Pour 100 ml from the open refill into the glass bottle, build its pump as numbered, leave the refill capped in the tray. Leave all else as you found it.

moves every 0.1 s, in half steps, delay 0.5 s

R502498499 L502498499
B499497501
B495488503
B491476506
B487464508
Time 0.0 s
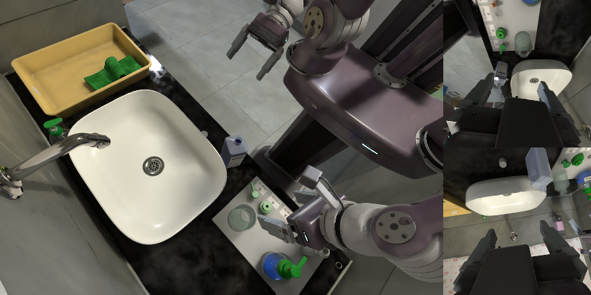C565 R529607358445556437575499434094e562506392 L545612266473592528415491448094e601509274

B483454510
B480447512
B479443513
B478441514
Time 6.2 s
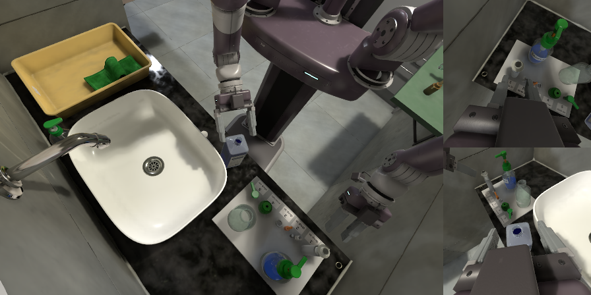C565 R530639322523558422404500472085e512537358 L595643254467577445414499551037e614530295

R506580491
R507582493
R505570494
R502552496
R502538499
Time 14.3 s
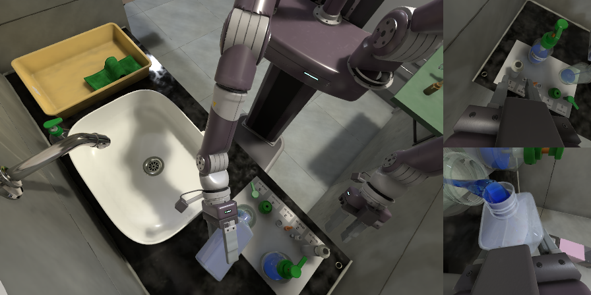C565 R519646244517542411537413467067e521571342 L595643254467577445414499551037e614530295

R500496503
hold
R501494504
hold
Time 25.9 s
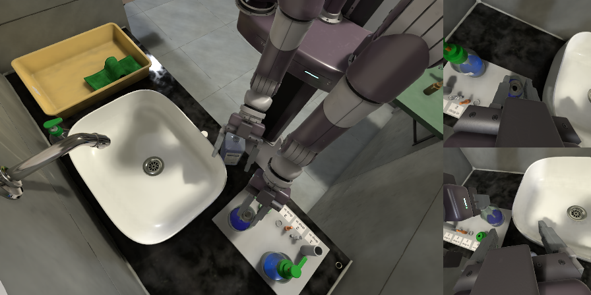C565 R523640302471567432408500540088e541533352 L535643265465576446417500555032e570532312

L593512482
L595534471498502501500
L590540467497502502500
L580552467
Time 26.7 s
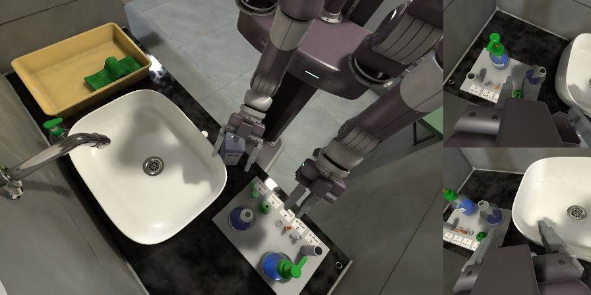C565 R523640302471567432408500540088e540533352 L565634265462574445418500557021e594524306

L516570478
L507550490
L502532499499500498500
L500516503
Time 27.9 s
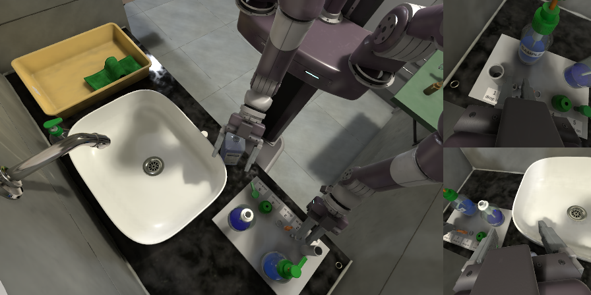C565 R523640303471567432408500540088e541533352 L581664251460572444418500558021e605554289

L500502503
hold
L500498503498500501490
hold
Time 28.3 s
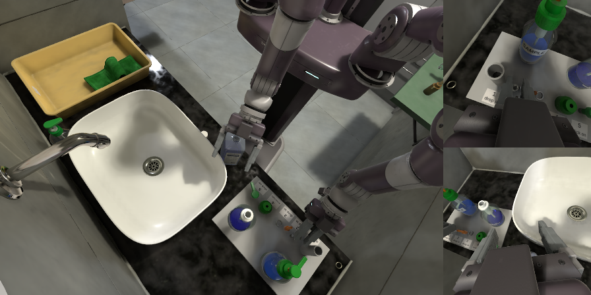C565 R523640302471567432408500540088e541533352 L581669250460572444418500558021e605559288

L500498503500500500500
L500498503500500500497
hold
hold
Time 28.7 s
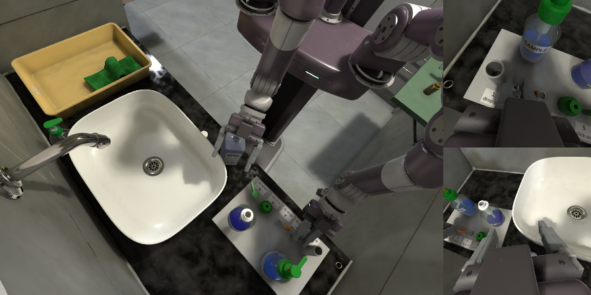C565 R523640303471567432408500540088e541533352 L581670250460572443418500558021e605560288

L500496503
L500486503
L498472501
L494448502
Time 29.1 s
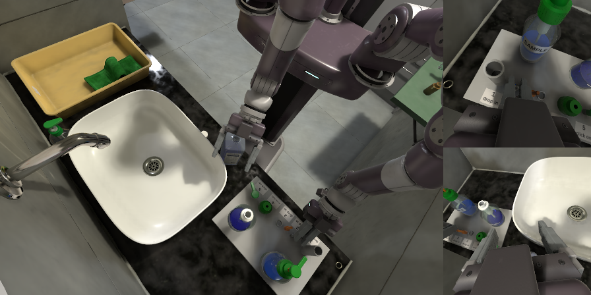C565 R523640303471567432408500540088e541533352 L581670250460572443418500558013e605560288

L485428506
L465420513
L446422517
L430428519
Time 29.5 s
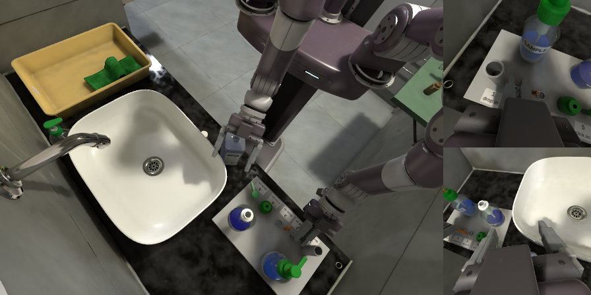C565 R523640302471567432408500540088e541533352 L581669250460572443418500558013e605557288

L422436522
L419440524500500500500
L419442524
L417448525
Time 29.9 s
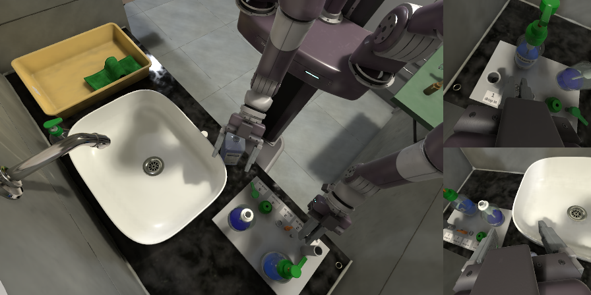C565 R523640303470567432408500540088e541533352 L576654252460572443418500558013e599542294

L413458526500502500500
L417478525
L425496522
L446506517
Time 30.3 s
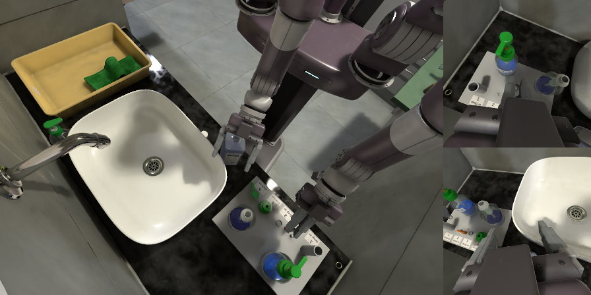C565 R523640302470567432408500540088e541533352 L559640256460572443418500557013e587530304

L467506512
L486504508
hold
hold
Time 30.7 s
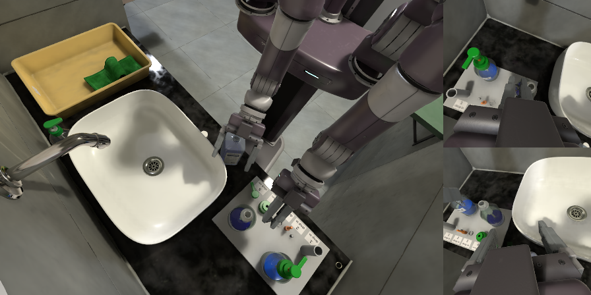C565 R523640303470567432408500540088e541533352 L541634262460572443418500558013e576527312

hold
hold
L497506502
L495514504
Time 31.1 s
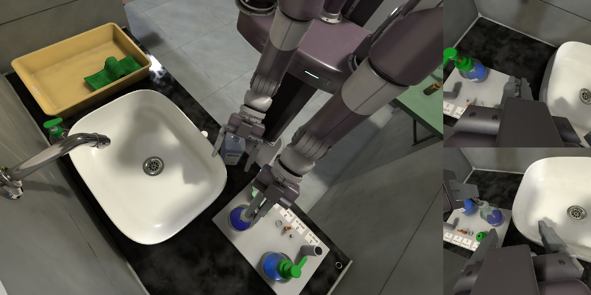C565 R523640303471567432408500540088e541533352 L534635264460572443418500558013e573528314

L498520504
L500522503
L500520503
L502516503
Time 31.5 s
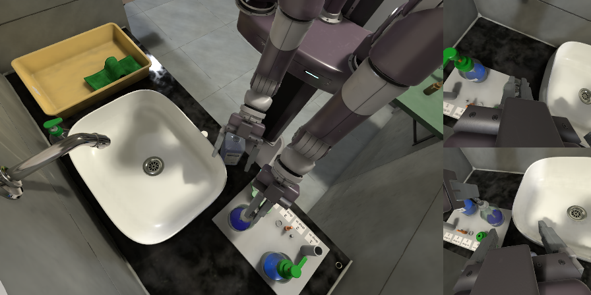C565 R523640303471567432408500540088e541533352 L534635264460572444418500558013e573529313

L501508502
L500504503500500500512
L500500503
hold
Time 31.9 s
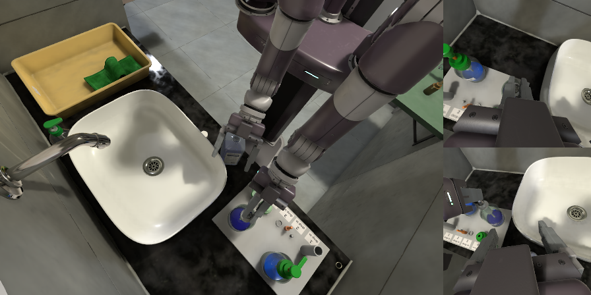C565 R523640303471567432408500540088e541533352 L534640264460572444418500558013e571533312

hold
hold
hold
L505488506
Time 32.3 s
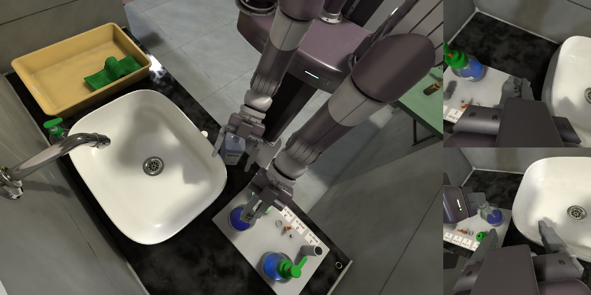C565 R523640303471567432408500540088e541533352 L534642264460572444418500558025e571534311

L513476511500498500496
L526466496502494499500
L544468476503490498500
L566492462503488498500
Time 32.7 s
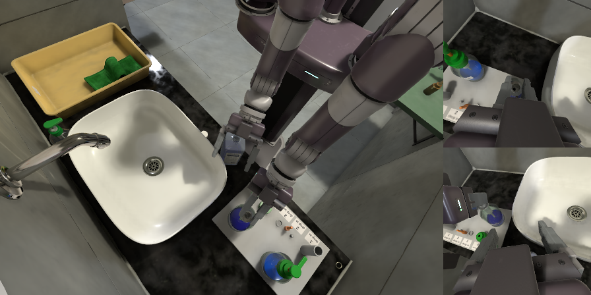C565 R523640303471567432408500540088e541533352 L534642264460572444418500558025e571534311

L583518457505484496500
L592536463505484496500
L594544476503486498500
L592552497503486498500
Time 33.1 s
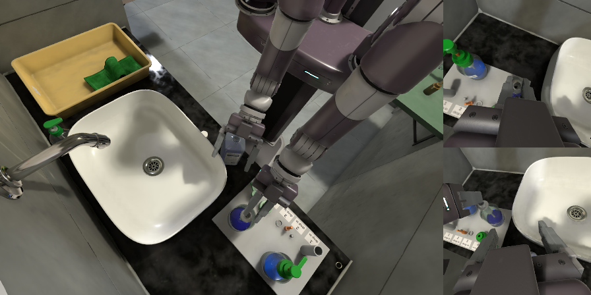C565 R523640303471567432408500540088e541533352 L538637263462573443417500556021e575528312

L587558514503484498500
L567560521502486496500
L545558524502490496500
L522548516
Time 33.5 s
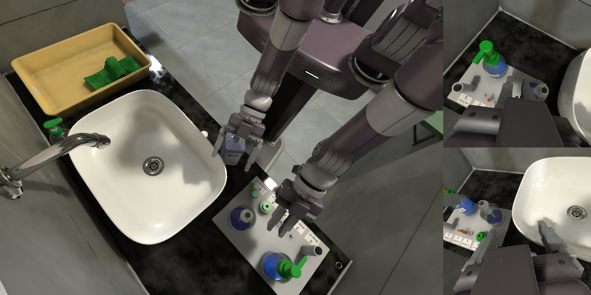C565 R523640302471567432408500540088e541533352 L556642254469576442412500547021e584533303

L507534507500498500500
L501516504
hold
L500498503
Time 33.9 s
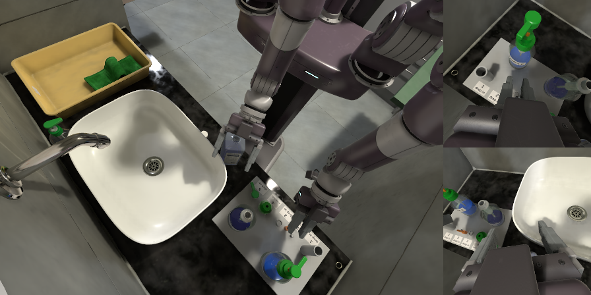C565 R523640303471567432408500540088e541533352 L572655256476577441407500538021e589543297

hold
hold
L497502500
L498510497
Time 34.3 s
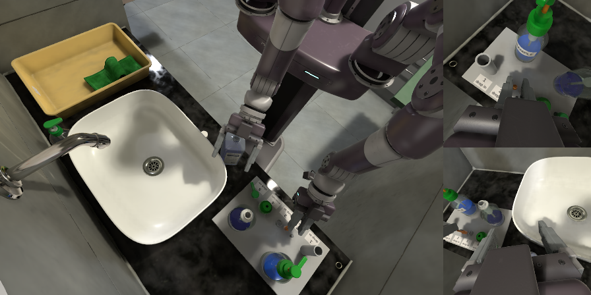C565 R523640302471567432408500540088e541533352 L574661257477578441407500536021e589547296

L498520497
L499528498
L498524501
L500516503
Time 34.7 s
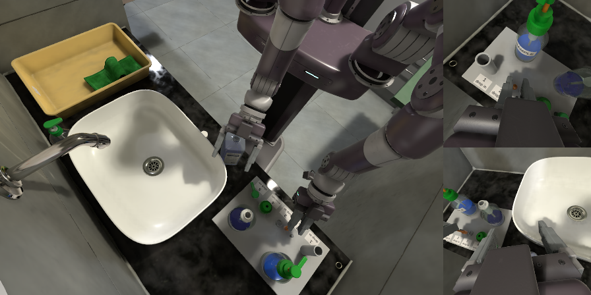C565 R523640303471567432408500540088e541533352 L574661257477578441407500536021e589548296

L500506503
hold
hold
L500498503500500500486
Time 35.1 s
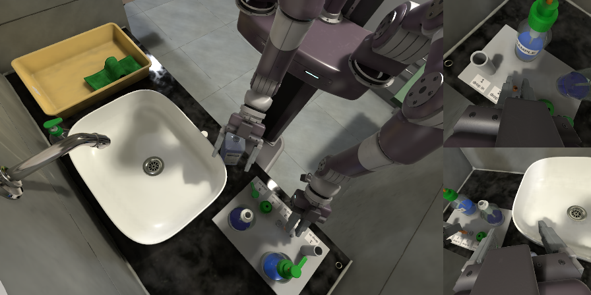C565 R523640303471567432408500540088e541533352 L574667256477578441407500536021e588553294

hold
hold
hold
L501490502
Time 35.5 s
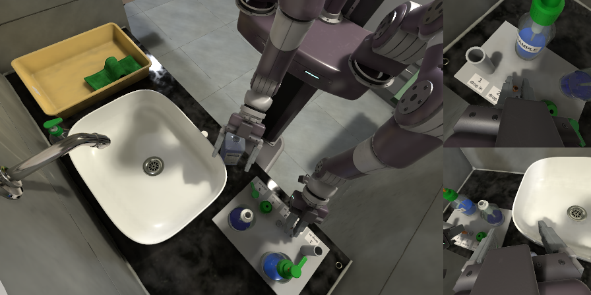C565 R523640303471567432408500540088e541533352 L574668256477578441407500536021e588554294

L501478502500500500497
L495458504
L488432504500502500500
L472416506500506500500
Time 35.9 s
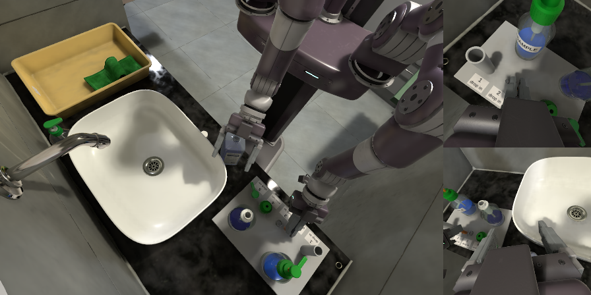C565 R523640303471567432408500540088e541533352 L574668256477578441407500536007e588554294

L451414508499510498500
L434416511499512498500
L422424512500512500500
L416430514500514500500
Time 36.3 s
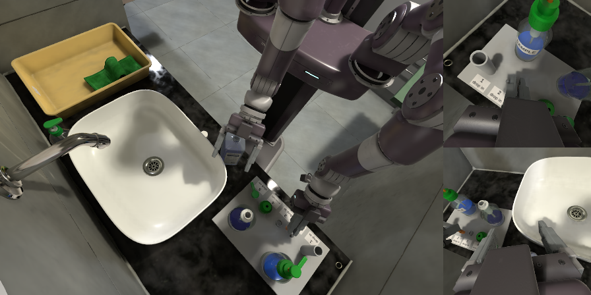C565 R523640302471567432408500540088e541533352 L573662257477578442407500536007e588546297

L413432513500514500500
L412448515501512502500
L410474516501514502500
L423496514500512500500
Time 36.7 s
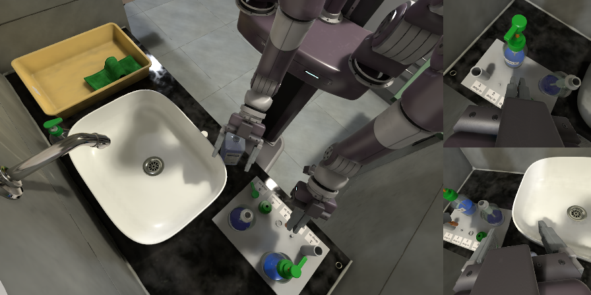C565 R523640303471567432408500540088e541533352 L562644258473578443410501543007e584530306

L447506509
L472508506
L491502504
hold
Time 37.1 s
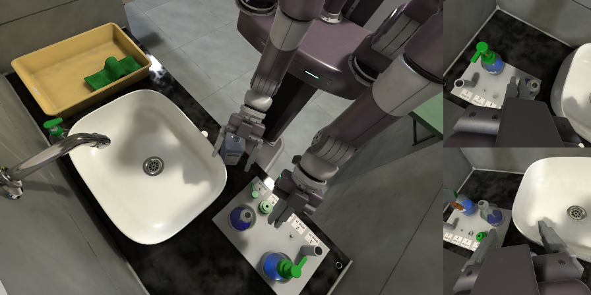C565 R523640303470567432408500540088e541533352 L543632261468578446414500551007e577523314

hold
hold
L500504503
L502512506
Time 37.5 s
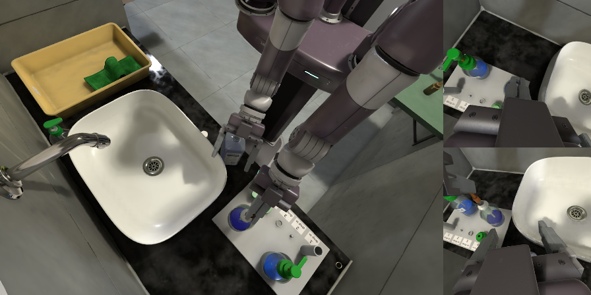C565 R523640303471567432408500540088e541533352 L533633263466578447416500554007e573525315

L504518505
L502520503
L501522502
L501522502
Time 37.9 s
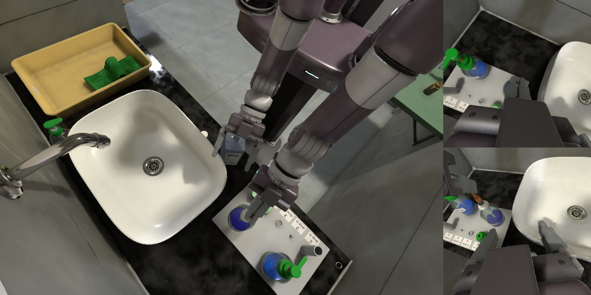C565 R523640303471567432408500540088e541533352 L533633263466578447416500555007e573526315

L501520502
L501518502
hold
R500500500
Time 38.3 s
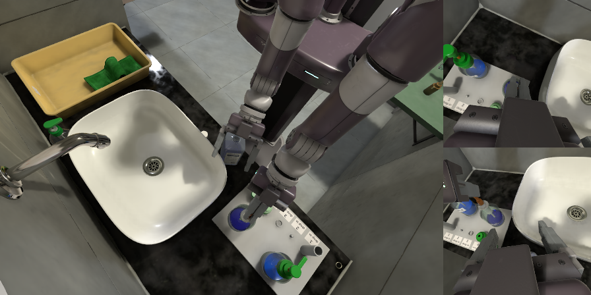C565 R523640303471567432408500540088e541533352 L534637263466578447416500555007e572529313

hold
hold
L501506502
L501500502502500499513
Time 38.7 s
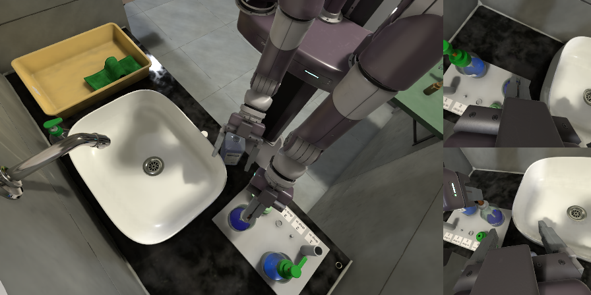C565 R523640303471567432408500540088e541533352 L534640263466577447416500555007e571531313

hold
L500496500
hold
L501494504
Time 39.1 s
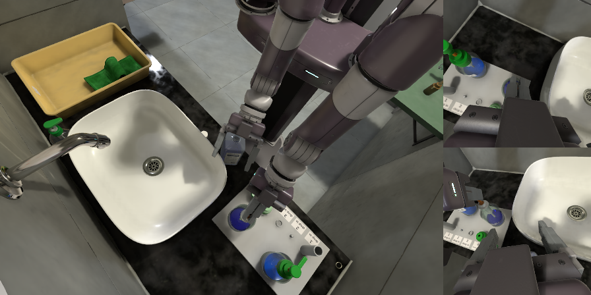C565 R523640303471567432408500540088e541534352 L534640263466577447416500555007e571531313

L503488508
L508480511499498498536
L521472519505492494500
L532472527517482493500
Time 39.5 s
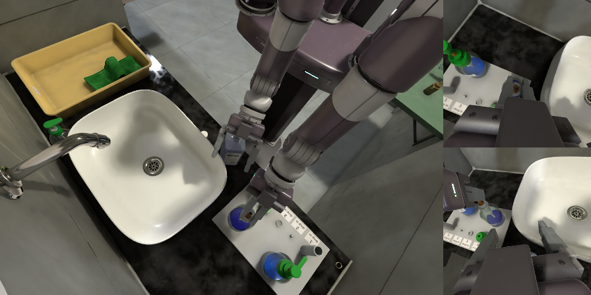C565 R523640302471567432408500540088e541533352 L534640263466578448416500555020e571530313

L541500529539470499500
L547534530557462508500
L550554525557460508500
L555560524550462501500
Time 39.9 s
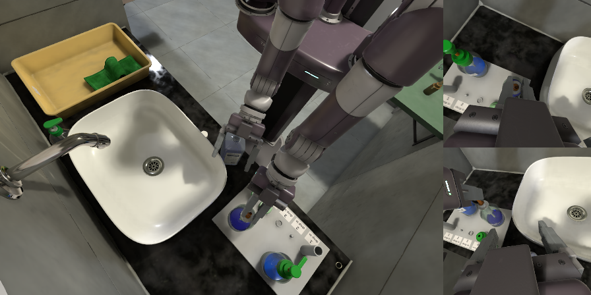C565 R523640302471567432408500540088e541533352 L535637265467578447415501553034e572526315

L552566527549462499500
L547576528553458498500
L541578522545462490500
L533574515519478471500
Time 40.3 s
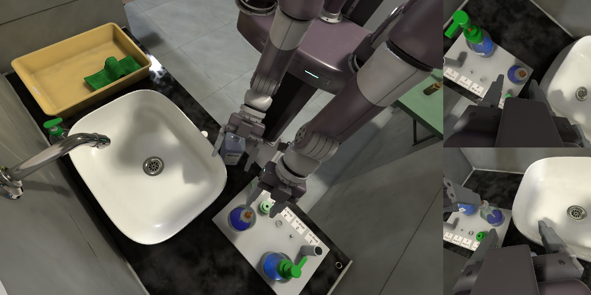C565 R523640303471567432408500540088e541533352 L544640271476592468406486531056e579527314

L523560508498494467500
L510540503493502480500
L501520502
hold
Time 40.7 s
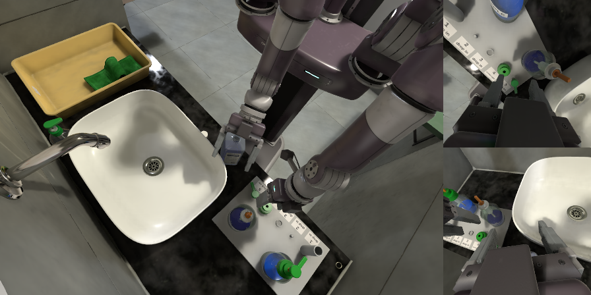C565 R523640303471567432408500540088e541533352 L555655275483598498402483496056e582540304

L500500503
hold
hold
L497506500
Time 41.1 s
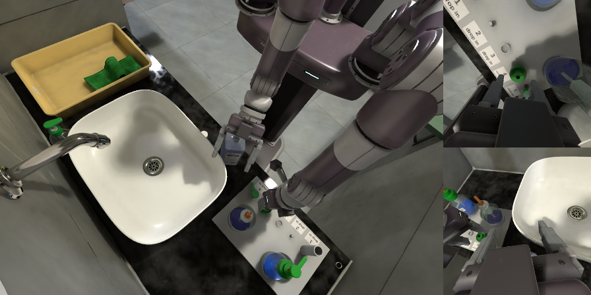C565 R523640303471567432408500540088e541533352 L559667276500600501400500490056e575547301

L498516497
L498528497
L499536498
L497532500
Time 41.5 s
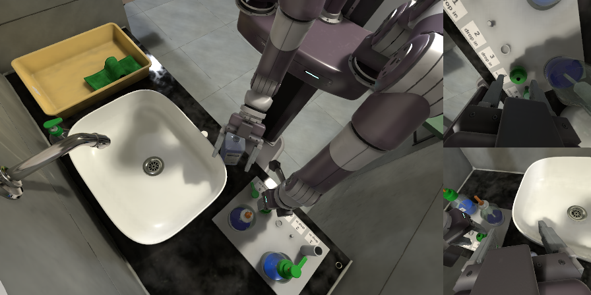C565 R523640303471567432408500540088e541533352 L559668276500600500400500490056e575547301

L498522501498498501481
L500510503
hold
hold
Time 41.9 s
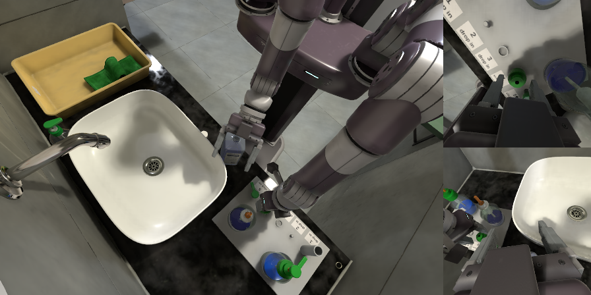C565 R523640303471567432408500540088e541533352 L558673276500600500400500490056e574553300

L501498502
L501486502500502500492
L501468502
L500440503500498500500
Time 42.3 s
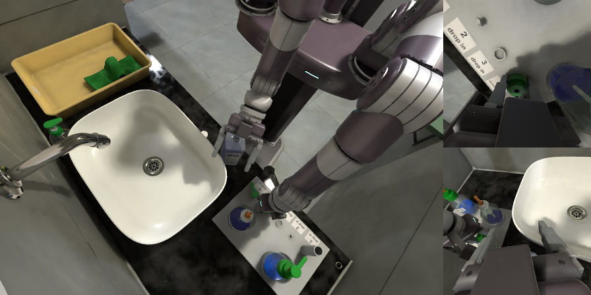C565 R523640303471567432408500540088e541533352 L558677275500600500401500490042e574556299

L498418501499494498500
L496414501500480497500
L493422500502460499500
L489436498500436500500
